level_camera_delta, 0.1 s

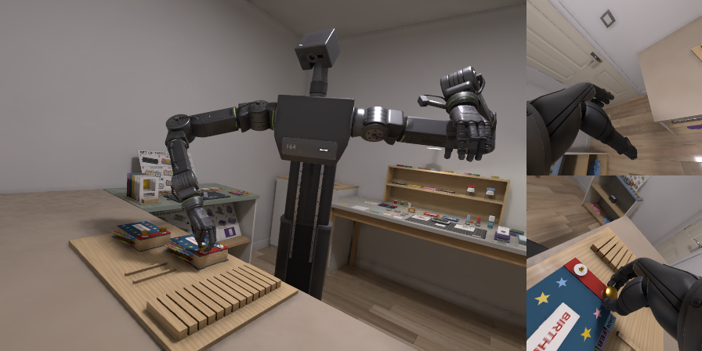R -147 325 795, -2 100 1, 80 3 -60, 19, tips 12 25 104, 20 56 105, 5 57 105, -8 36 47, -18 35 42. L 429 -19 610, 0 100 0, 29 0 96, 81, tips 13 10 103, 18 -89 104, 3 -90 105, -11 -90 102, -24 -88 86. Base. Camera 400, 1 12 99, 99 -10 0

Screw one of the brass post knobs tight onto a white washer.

R503499500499548498485t502511497i499494498m500493497r500499501l500500500 L500500500500500500500 B500500500
